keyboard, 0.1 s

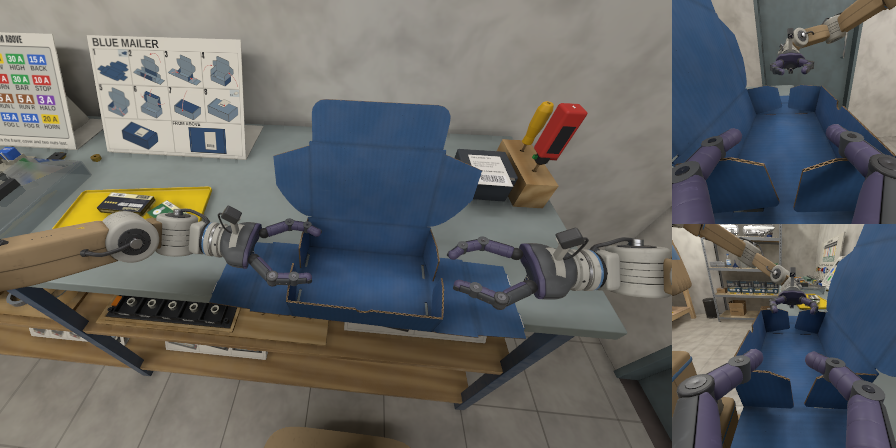R 194 384 259, -98 15 11, 11 1 99, 41, tips 0 -29 146, 0 29 146. L -48 411 311, 99 9 -11, -11 0 -99, 83, tips 0 50 146, 0 -50 146. Base. Head 6 47. Camera 1344, 0 73 68, 100 0 0

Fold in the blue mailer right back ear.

R> d15 r2 s1 l1 x19 thumb 0 2 0 index 0 -2 0 L> x14 thumb 0 -2 0 index 0 -1 0
